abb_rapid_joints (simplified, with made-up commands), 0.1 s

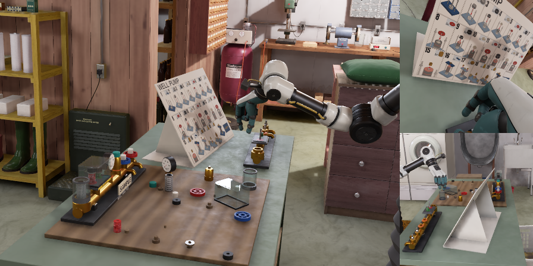R joints 23 31 92 -1 -93 52, 489 -504 1033, 0 -1 -100, 51 -86 1, 11, tips 15 29 124, 15 65 125, 6 43 74, -9 40 66, -22 39 59. Torso joints 446. Base. Camera 795 1099 1482, -9 -96 -28, -100 8 4
MoveAbsJ [23.0,31.0,91.5,-0.8,-93.2,52.3], v10, fine, tool0;
g_MoveTo 10.6;
Set_thumb [15.1,28.7,124.4];
Set_index [15.2,65.2,125.4];
Set_middle [5.9,43.3,73.8];
Set_ring [-9.4,40.0,65.8];
Set_little [-21.8,39.4,58.9];
Set_torso [445.7];
Set_base [0.0,0.0,0.0];

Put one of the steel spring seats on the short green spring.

MoveAbsJ [26.9,22.6,90.2,-7.0,-92.5,45.6], v400, fine, tool0;
g_MoveTo 10.3;
Set_thumb [15.2,28.6,124.4];
Set_index [15.0,64.3,125.2];
Set_middle [5.7,43.5,74.1];
Set_ring [-9.4,39.9,65.0];
Set_little [-21.6,39.4,59.2];
Set_base [-0.2,0.0,0.0];
